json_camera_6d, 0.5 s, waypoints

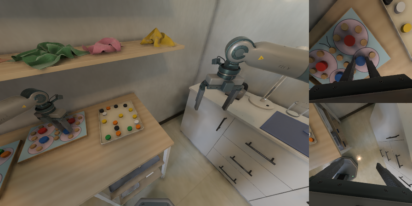R 277 21 508, 0 76 65, 100 1 -1, 128. L -549 168 643, 0 76 65, 100 2 -2, 39. Base. Camera 586, 0 -76 -65
{"right": {"position": [0.277, 0.021, 0.508], "rotation": [0.012, -0.647, 0.762, 1.000, 0.008, -0.009], "gripper": 0.128}, "left": {"position": [-0.549, 0.168, 0.643], "rotation": [0.027, -0.649, 0.761, 1.000, 0.015, -0.022], "gripper": 0.039}, "base": [0.000, 0.000, 0.000]}

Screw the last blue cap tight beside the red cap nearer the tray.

{"right": {"position": [0.277, 0.021, 0.508], "rotation": [0.012, -0.648, 0.762, 1.000, 0.009, -0.009], "gripper": 0.128}, "left": {"position": [-0.549, 0.169, 0.645], "rotation": [0.043, -0.648, 0.760, 0.999, 0.026, -0.034], "gripper": 0.054}, "base": [0.000, 0.000, 0.000]}
